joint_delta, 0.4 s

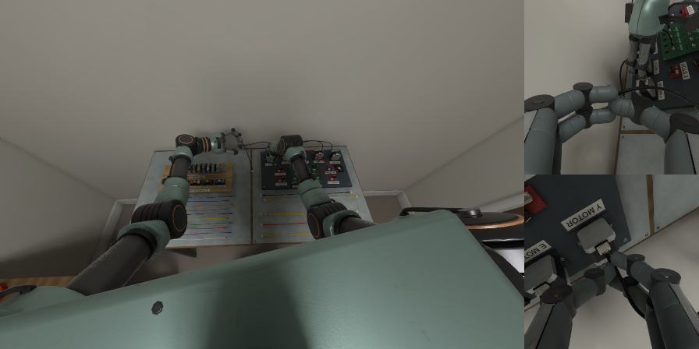R joints 20 -2 70 6 -58 -59, 651 -190 98, 53 13 -84, 42 82 39, 0, tips 0 -4 145, 12 7 149, -12 1 146. L joints 38 -7 42 67 -68 -43, 654 -41 217, 24 -91 -35, -80 2 -60, 0, tips 0 6 129, 12 -3 130, -12 -3 130. Torso joints 889. Base. Camera 121 -15 812, 50 -11 -86, -22 -98 0

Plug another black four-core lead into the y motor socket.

R499500502500500500519t500484500i500510497m500517500 L500500500500500500501t500486489i500512492m500512492 B500500500
